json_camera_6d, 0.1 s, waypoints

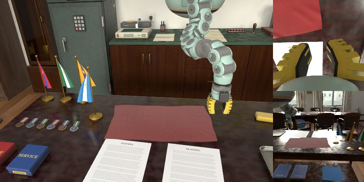R 334 78 877, 5 89 45, 99 0 -11, 27. Camera 631, -5 -89 -45
{"arm": {"position": [0.334, 0.078, 0.877], "rotation": [0.096, -0.456, 0.885, 0.994, -0.005, -0.110], "gripper": 0.027}}

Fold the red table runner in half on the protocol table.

{"arm": {"position": [0.336, 0.106, 0.890], "rotation": [0.096, -0.455, 0.885, 0.994, -0.005, -0.110], "gripper": 0.026}}
